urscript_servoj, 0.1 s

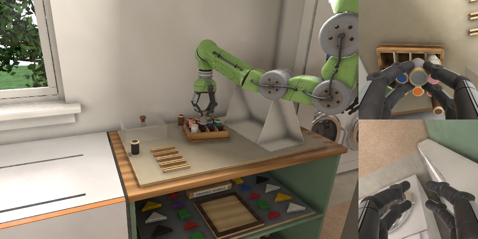R joints -9 37 32 29 158 101 54, 709 -52 81, 22 20 -96, -27 95 14, 24, tips 18 -20 147, 18 20 147, -18 20 147, -18 -20 147. L joints 65 -2 82 32 121 147 -9, 280 618 140, 0 0 -100, -43 90 0, 12, tips 19 15 147, 18 -14 147, -18 -12 147, -18 13 146. Torso joints 665. Base. Camera -746 435 494, 90 26 -35, 28 -96 1
servoj([-0.1633, 0.6510, 0.5667, 0.5027, 2.7563, 1.7667, 0.9367]) # right
rq_move(207) # right
set_thumb([0.018, -0.020, 0.147]) # right
set_index([0.018, 0.020, 0.147]) # right
set_middle([-0.018, 0.020, 0.147]) # right
set_ring([-0.018, -0.020, 0.147]) # right
servoj([1.1308, -0.0265, 1.4292, 0.5594, 2.1036, 2.5709, -0.1512]) # left
rq_move(230) # left
set_thumb([0.019, 0.015, 0.147]) # left
set_index([0.018, -0.014, 0.147]) # left
set_middle([-0.018, -0.012, 0.147]) # left
set_ring([-0.018, 0.013, 0.146]) # left
set_torso([0.665])
set_base([0.000, 0.000, 0.0000])

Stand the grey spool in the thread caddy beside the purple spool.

rq_move(208) # right
set_thumb([0.018, -0.020, 0.146]) # right
servoj([1.1273, -0.0306, 1.4205, 0.5672, 2.1040, 2.5631, -0.1436]) # left
rq_move(255) # left
set_thumb([0.019, 0.012, 0.146]) # left
set_index([0.018, -0.010, 0.146]) # left
set_middle([-0.018, -0.010, 0.146]) # left
set_ring([-0.018, 0.010, 0.145]) # left
